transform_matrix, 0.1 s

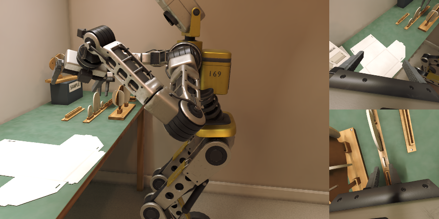R 514 -297 88, 0 33 -94, 100 -2 -1, 27. L 363 368 276, 57 -50 -65, -79 -55 -27, 110. Base. Camera -3 1155 443, 11 -95 -28, -99 -13 4
right matrix: 0.023 1.000 -0.002 0.514 0.944 -0.021 0.329 -0.297 0.329 -0.009 -0.944 0.088; gripper: 0.027
left matrix: 0.230 -0.790 0.569 0.363 -0.668 -0.553 -0.498 0.368 0.708 -0.265 -0.654 0.276; gripper: 0.110
base: 0.000 0.000 0.000

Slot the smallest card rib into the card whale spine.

right matrix: 0.003 1.000 -0.004 0.514 0.945 -0.002 0.328 -0.297 0.328 -0.005 -0.945 0.077
left matrix: 0.230 -0.790 0.569 0.363 -0.667 -0.553 -0.498 0.369 0.708 -0.265 -0.654 0.276
